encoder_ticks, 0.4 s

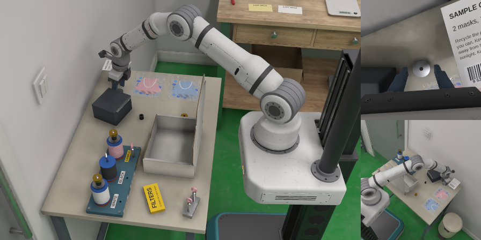R joints 34 63 68 4 39 -15, 654 -396 28, 16 -6 -99, -37 -93 0, 55. Torso joints 596. Base. Camera 361 985 1182, 1 -72 -70, -100 -2 0
2439,2765,2824,2090,2494,1872,55,596,0,0,2048

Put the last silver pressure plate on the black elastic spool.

2439,2782,2811,2090,2490,1872,55,596,0,0,2048
